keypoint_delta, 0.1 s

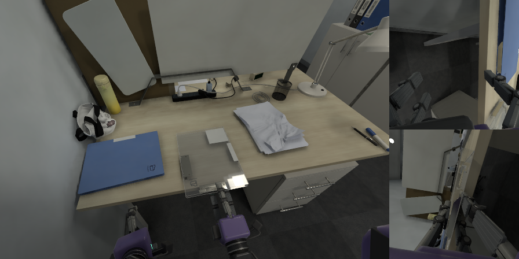R 89 584 260, -19 1 98, 0 100 -1, 17. L -183 624 142, -25 77 59, -29 -64 71, 128. Camera 598, 0 72 69, 100 0 0

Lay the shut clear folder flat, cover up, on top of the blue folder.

R500468506490503498490489499 L500500500
